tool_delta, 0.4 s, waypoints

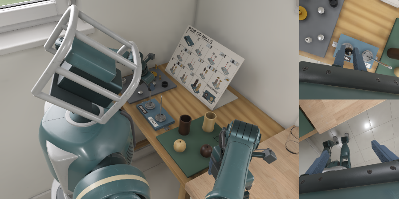R 204 653 394, 0 100 0, 32 0 -95, 110. L 17 829 1044, 33 91 26, 62 0 -78, 21. Base. Camera 977, 1 66 75, 100 -2 0

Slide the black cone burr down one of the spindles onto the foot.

R500500500 L464500578499501500480 B500500500
